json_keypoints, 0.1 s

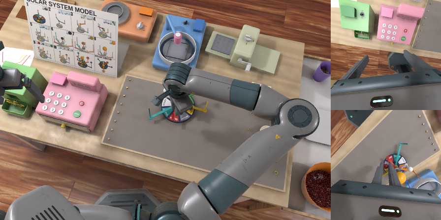R 482 -282 182, 0 0 -100, 90 43 0, 18. L 493 248 304, 0 0 -100, 0 -100 0, 128. Base. Camera 83 -232 1177, 37 -1 -93, -4 -100 -1
{"right": {"points": [481.8, -281.2, 301.9, 464.7, -289.6, 182.0, 498.7, -273.4, 181.9]}, "left": {"points": [493.1, 247.5, 424.2, 492.9, 173.8, 304.1, 493.0, 321.8, 304.4]}, "base": [0.0, 0.0, 0.000]}

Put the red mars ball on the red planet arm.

{"right": {"points": [485.4, -269.3, 294.1, 476.6, -274.8, 174.1, 493.7, -264.4, 174.1]}, "left": {"points": [492.7, 247.2, 424.5, 492.5, 173.3, 304.4, 492.6, 321.3, 304.6]}, "base": [-0.1, 0.0, 0.000]}
